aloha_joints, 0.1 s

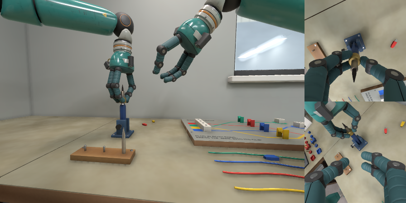R joints 98 50 -37 104 -87 77 -62, 518 21 183, 15 67 -73, 74 -57 -36, 22, tips 0 -20 146, 12 19 146, -12 19 146. L joints 122 59 -79 86 -76 94 30, 559 154 109, 0 1 -100, 91 -42 0, 12, tips 0 16 145, 12 -13 146, -12 -13 146. Torso joints 395. Base. Camera 188 11 122, 99 12 -6, 12 -99 0
[2.123, 1.028, -1.377, 1.500, -1.329, 1.646, 0.520, 0.09, 0.000, 0.016, 0.145, 0.012, -0.013, 0.146, -0.012, -0.013, 0.146, 1.702, 0.875, -0.652, 1.807, -1.513, 1.344, -1.082, 0.17, 0.000, -0.020, 0.146, 0.012, 0.019, 0.146, -0.012, 0.019, 0.146, 0.395, 0.000, 0.000, 0.000]

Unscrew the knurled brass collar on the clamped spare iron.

[2.138, 1.029, -1.398, 1.498, -1.313, 1.637, 0.989, 0.00, 0.000, 0.003, 0.140, 0.012, -0.004, 0.142, -0.012, -0.004, 0.143, 1.701, 0.876, -0.651, 1.809, -1.512, 1.344, -1.080, 0.18, 0.000, -0.020, 0.146, 0.012, 0.020, 0.147, -0.012, 0.020, 0.147, 0.395, 0.000, 0.000, 0.000]
